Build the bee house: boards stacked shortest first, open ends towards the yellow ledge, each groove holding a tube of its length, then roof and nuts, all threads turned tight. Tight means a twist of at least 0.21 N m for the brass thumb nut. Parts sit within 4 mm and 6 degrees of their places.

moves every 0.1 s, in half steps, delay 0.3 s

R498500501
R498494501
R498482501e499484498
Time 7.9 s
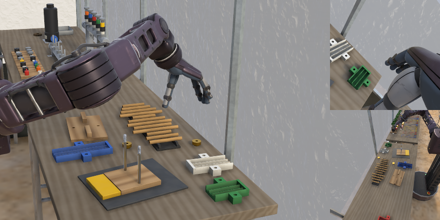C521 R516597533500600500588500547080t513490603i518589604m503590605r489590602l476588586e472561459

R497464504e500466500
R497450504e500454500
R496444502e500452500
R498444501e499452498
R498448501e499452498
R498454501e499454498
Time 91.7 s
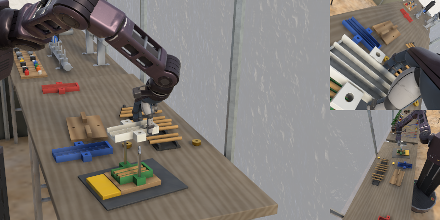C521 R491627563500600500450500587052t513506605i520571605m505571605r492534548l482534544e458541528

R497500504
R497504504498498501500
R497506504t501532494r500501499l500501499
R497508504497498504500
R497508504
R497510504
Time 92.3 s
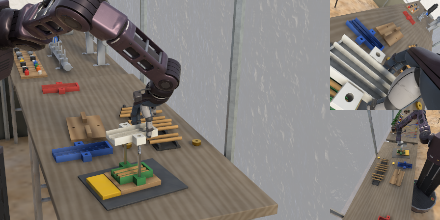C521 R491628563499600499449500586052t513506605i520571605m505571605r492534548l482534544e458542528

R499510503498500501500r499501500
R499510503
R499512503
R499512503
R499512503
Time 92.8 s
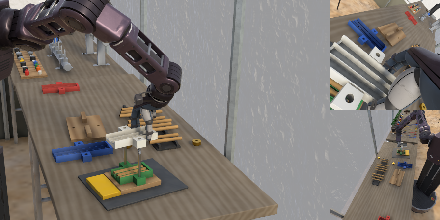C521 R491631563497600498449500586052t512506605i520571605m505571605r492535547l482535543e460543529

R497510504
R497512504
R497512504
R499512503
R499510503e504512498
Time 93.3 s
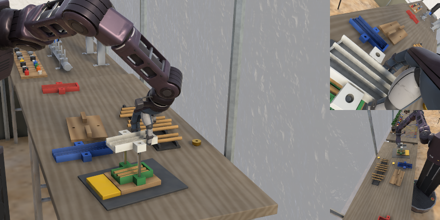C521 R491634563497600498449500586052t512506605i520571605m505571605r491536547l482535543e462545530

R499510503e503514496
R499512503
R498510501
hold
hold
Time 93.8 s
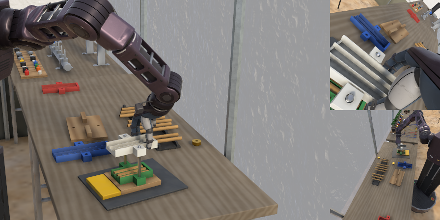C521 R491637564497600498449500586052t512506605i520571605m505571605r491536547l482535543e462548529

hold
R499510503
R499524503
R499536503
R499540503
R497540504
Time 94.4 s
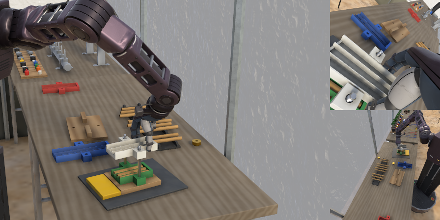C521 R491639563497600498449500586052t512506605i520571605m505571605r491536547l482535543e463549530

R497540504
R499536503
R499530503
R499518503
hold
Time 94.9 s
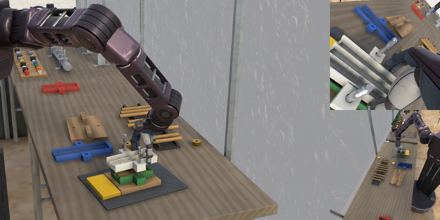C521 R491649564497600498449500586052t512506605i520571605m505571605r491536547l482535543e467556531

Rt503532494m500485497
hold
hold
Rt501516499i499492500m500492499
Rt499500500i499500500m499500500
Rt500498500i500502500m500502500
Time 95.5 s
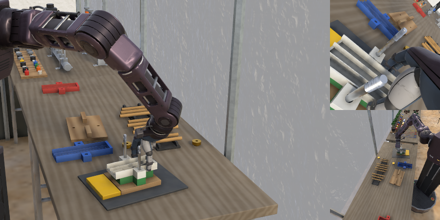C521 R491653564497600498449500586053t513505605i519571606m506571605r491536547l482535543e468558531

Rt500496500i500504500m500504500
Rt500493500i501509500m500509500r500500501l500500501
Rr500499504l501498502
Rt500497500r500499503l500499504
Ri500501500m500501500r500499505l500499503
Rt500501500r500499504
Rr500499504l500500501
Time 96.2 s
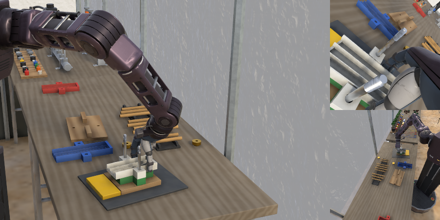C521 R491652564497600498449500586070t512497605i520580606m505580606r491535550l482534544e468557531

Rr500500502l501500501
Rl501500501
R498490501r500500501l500500501
R498476501l500500501
R496454502l500500501
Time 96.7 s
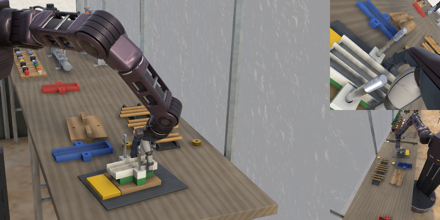C521 R491652564497600498449500586070t512498605i520581606m505580606r491534555l482533547e468557531

R497430504l500500501e477460489
R499414503l500500501
R498408501
R498420501l501500501
R499440503
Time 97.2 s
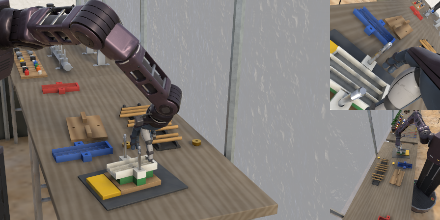C521 R491640564498600498449501586070t512498605i520581606m505580606r491534556l482533549e463549530

R499464503
R499484503
hold
hold
hold
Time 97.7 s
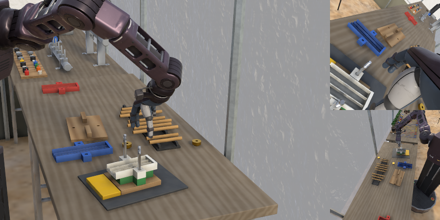C521 R491627563497600498449501586070t512498605i520581606m505580606r491534556l482533550e459541529

hold
Rm500499500
Rt500498500i498503500m499489498
Rt500495499i495506499m499467484
Rt500493499i494507499m500461469
Rt500493498i495505498m501472464
Rt500496499m501488476
hold
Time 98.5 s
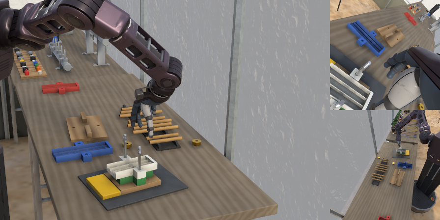C521 R491627563497600498449500586061t512494604i516587605m504549590r491534556l482533550e459541529

Rm500498494
hold
Rm500500497
R499498507t501511501i500493500
R506498522498500501500t501517501i500488500
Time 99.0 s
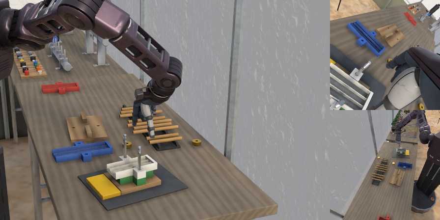C521 R491627563497600498449500586059t512490603i513585605m505536564r491534556l482533550e459541529

R513498542497502504500t500515501
R525500572494506507500t500513500i500489500e545512534
R532500596494508510500t500513500i500487500
R537500611494508511500t500513500i500487500
R538500615494508511500t500510500i500488500
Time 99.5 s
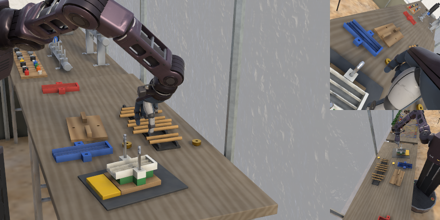C521 R493627570495600496450501587035t513507605i513573605m505537563r491534556l482533550e463541533

R539504616494508511500t500508500i500495500
R538510615494510511500t500502500i500495500
R537524611495510513500t500503500i500496500
R535538607495510513500t500502499i500496499
R533558597494510511500t501513496i502487496m500500498r500500498l500500499
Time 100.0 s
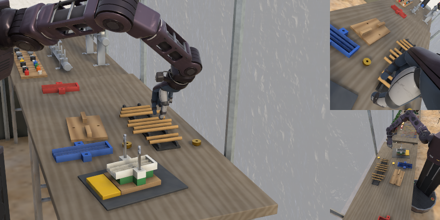C521 R503628597484598491456501590013t513521605i513558605m505537563r491534556l482533550e479548549

R528574584496508511500t500506499i500494499m500500499r500500499l500499500
R522586565495508509500t501513496i502487495m500500498r500500498l500500499
R516586548496506506500t502519492i503482491m500500497r500500497l500500498
R508572527t499493502i498509502m500500501r500500501l500500501
R503552512
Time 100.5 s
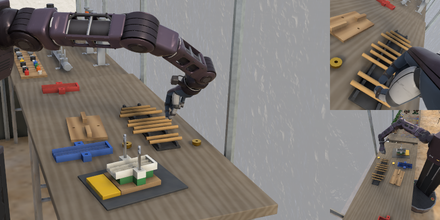C521 R510642619472595489463500593000t513531602i514546603m505537561r491534555l482533549e489567568

R499526503t499490503m500500502r500500502
Rm500500501
R497500499500500500500
hold
hold
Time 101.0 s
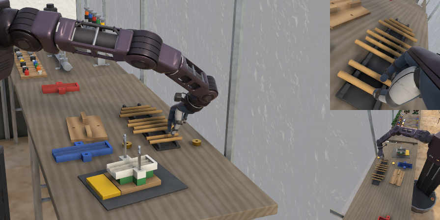C521 R512654623471595489464500593008t512524604i513554605m505537562r492534555l482533550e490576575

hold
hold
hold
R499498498
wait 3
R497512499
R497524499
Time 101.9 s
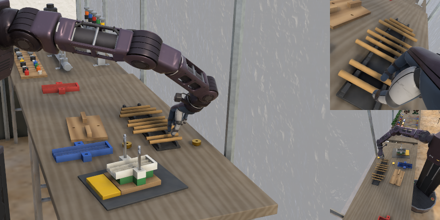C521 R512654623471595489464500593009t513524604i513555605m505537563r492534555l482533550e490577575

R496532502
R497528504
R498518501
hold
hold
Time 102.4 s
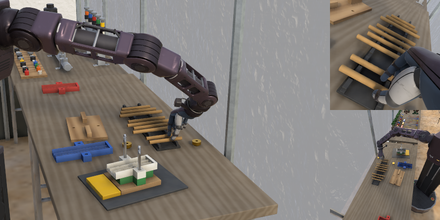C521 R512659623471595489464500593009t513524604i513555605m505537563r492534555l482533550e490580578

Rt500505500i500496500
hold
Rt500505500i500496500
Rt500504500i500496500
Rt500501500i501496500
Rt500502499i500499499
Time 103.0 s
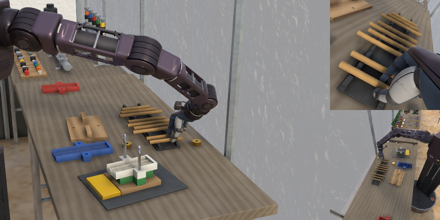C521 R512660622471595488464500593004t513528604i513552605m505537562r492534555l482533550e490581578

Rt501506498i501495498m500500499r500500499l500500499
Rt501511496i501491496m500500497r500500497l501500498
Rt501512496i502489496
Rm500500497l501501498
Rm500500497r500500498l501500498
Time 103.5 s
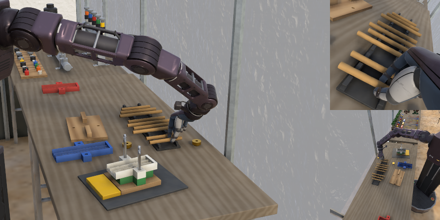C521 R512660622471595489464500593002t513529604i513550605m505537562r492534555l482533550e490581578

Rr500500498
R496496502m500500497r500500498l500500498
R496480502
R497460499m500500498r500500498l500500498
R495432494m500500498r500500498l500500498
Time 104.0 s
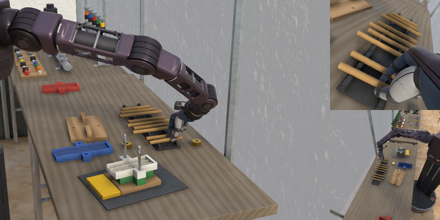C521 R512660622471595489464500593001t513530604i514549605m505537558r492533551l483533547e490581578

R491410486501498497500
R487394473503496496500m500500498r500501499l500501499
R480394458503494496500e485424434
R475402441502492495500e475426428
R468418427502492495500
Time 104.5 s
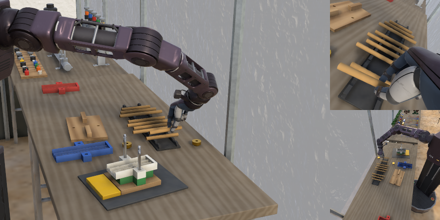C521 R511646621472595489463500593001t513530604i514549605m505537554r492533549l482533544e490568569

R463440411502492495500t502511497m500501499r500501499l500501499
R458460401503492496500
R455478395503492496500
R454492393503492496500e448462436
R454498393502492495500r499501499
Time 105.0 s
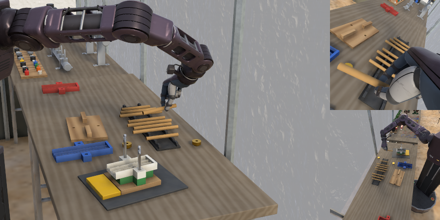C521 R504626604478597489458500591001t513530604i514549605m505538553r492535548l482535543e481550551

R455500391502492495500
R455498391502494495500
R456504397503494496500
R463524416501494497500e464508462
R473550438499494498500
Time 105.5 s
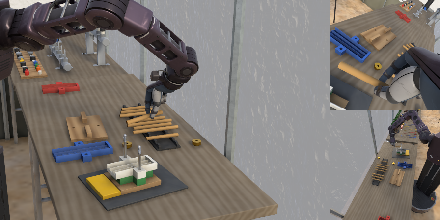C521 R494624577483598491452500588001t513530604i514550605m505538553r491536547l482535543e467541537

R486574467
R495584489
R499574503
R500552504
R499526503
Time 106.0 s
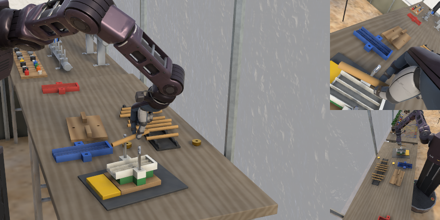C521 R487635561485598491449500586001t513530604i514550605m505538553r491536547l482535543e465547531

hold
hold
hold
hold
hold
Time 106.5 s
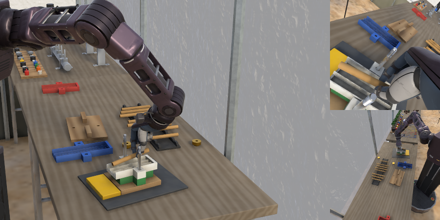C521 R487644561485598491449500586001t513530604i514550605m505538553r491536547l482535543e467552533

R498500505
hold
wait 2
R498510501500502500500
R500520500501504502500
R501526502
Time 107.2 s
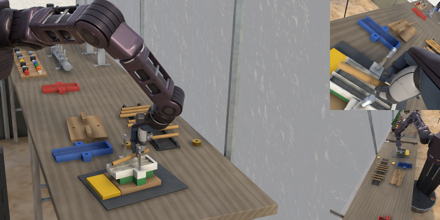C521 R487644561485598491449500586001t513530604i514550605m505538553r491536547l482535543e468552533

R501522502500502500500t501508497i501492497
R499514503t500503499i500497499
Rt500499500i500501500
Rt500497500i500503500
Rt500496500i500504500
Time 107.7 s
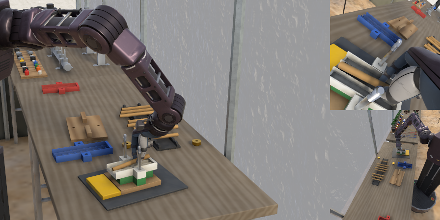C521 R488649561484598492451499587002t513530604i513550605m505538553r491536547l482535543e469555534

hold
Rt500496500m500499502r500500501l500499502
Rm500499506r500499503l500499503
Rm500498506r500498506l501498504
Ri499501500m500500505r500500504l501499504
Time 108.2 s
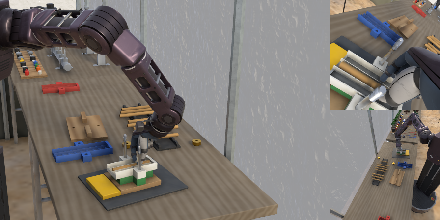C521 R488650561484598492451500587008t513525604i513554605m505538553r491536547l482535543e469555534

Rm500501503r500500502
Rm500501503r500500502l500500502
Rm500500503
Rm500500502l500500501
R497490504m500500501r500500502l500500501
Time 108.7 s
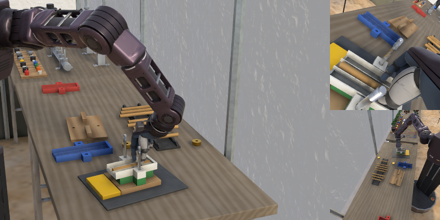C521 R488649561484598492451500587010t513523604i512556605m506537561r491534553l482533548e469555534

R497474504e490486494
R498448501l501500501e481472489
R498422501e474454488
R501410511498502501500e475446494
R506408531499502503500
R516432557498504505500t500503500i500498500
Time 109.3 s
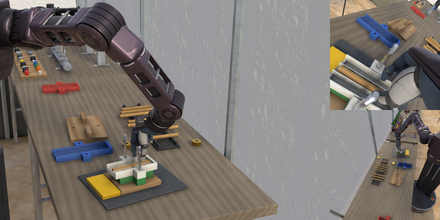C521 R488643561484598491451500587010t513523604i512556605m506537562r491534555l482533550e466550532

R525464586496504506500t500507499i501494499m500500499r500500499l500500499
R532490606497506508500t500502500i500498500m499500500r500499500l500499500
R534500614497506508500t500498500i500501500m500500501l500500501e556524553
R533502613497506508500m500500501r500500501l500500501e554532554
R532502611496506506500e551536556
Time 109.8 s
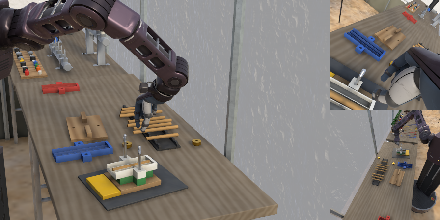C521 R491627573481598490453500588005t513527604i513552605m506537562r491534555l482533549e469543538

R531506609496506506500e550542560
R532514611496508506500
R532526605497508508500
R531540603497508508500
R527552595497506508500
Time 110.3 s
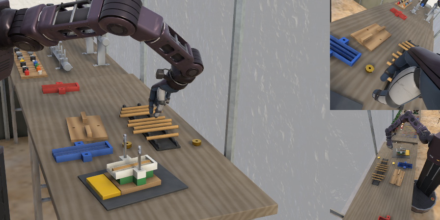C521 R499628599474596487457500590009t513524604i513554605m505537563r491534556l482533550e482551552

R526564592496506506500
R521572578498506505500
R517578560497504504500
R512572541
R506558522500502500500
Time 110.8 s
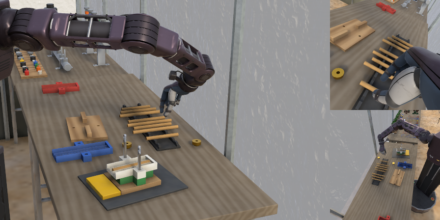C521 R507640623466593486463500593009t513524604i513554605m505537563r491534556l482533550e490570571

R501536506
R497516499
R497504499
hold
hold
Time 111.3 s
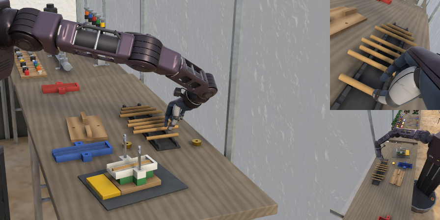C521 R509654630464592487465500593009t513524604i513554605m505537563r491534556l482533550e490581580

hold
hold
R497498499
R496498497
hold
R497498499
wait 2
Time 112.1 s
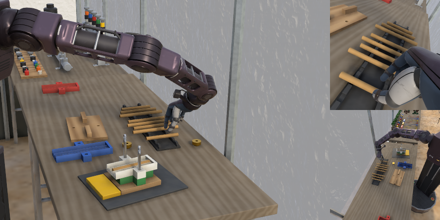C521 R509654630465593487465500593009t513524604i513554605m505537563r491534556l482533550e490580580

R498512501
R498524501
R498532501
R497528499
R496518500
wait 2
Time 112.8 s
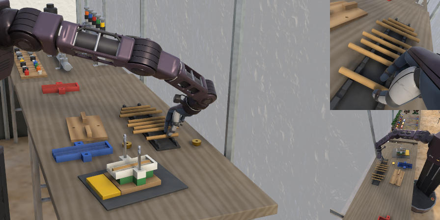C521 R509659630464592487464500593009t513524604i513554605m505537563r491534556l482533550e490584583

Rt500504500i500497500
hold
R498498501i500497500
Rt500503500i500497500
Rt500503500i501497500
Rt500502500i501496500
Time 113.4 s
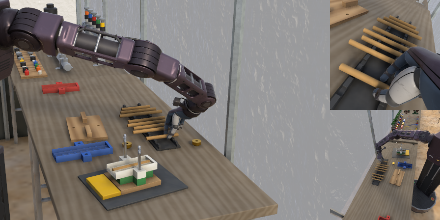C521 R509660630465593487464500593005t513527604i513552605m505537563r491534556l482533550e490585583

Ri500499500
Rt500506498i500495498m500500499r500500499l500500499
Rt501511496i501491496m500500497r500500497l501500498
Rt501512496i502490496
Rm500500497l501500498
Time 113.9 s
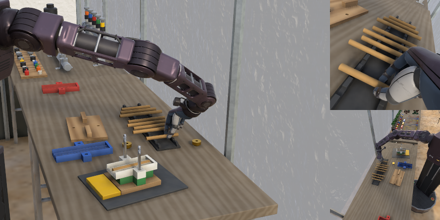C521 R509660630465593487464500593003t513528605i513550605m505537563r491534556l482533550e490585583

Ri502490497m500500497r500500498l501500498
Rr500500498
Rm500500497r500500498l500500498
R498496501
R498480501m500500498r500500498l500500498
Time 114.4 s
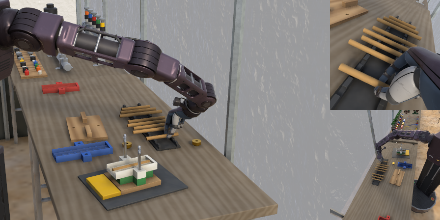C521 R509660630465593487465500593001t513529604i514549605m506537558r492534552l483533547e490585583

R497460499m500500498r500500498
R493432490499498498500
R490412478501498497500m500500498r500501498l500501499
R482400462502496495500
R477402447504494494500
